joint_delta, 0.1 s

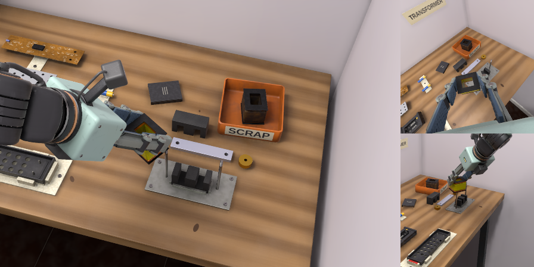R joints 9 2 10 138 -95 16 -68, 506 -59 146, 64 -24 -73, -35 -94 0, 51. Torso joints 267. Camera 117 -292 727, 57 21 -79, 41 -91 6

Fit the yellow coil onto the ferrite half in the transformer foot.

R473554517441629638513490
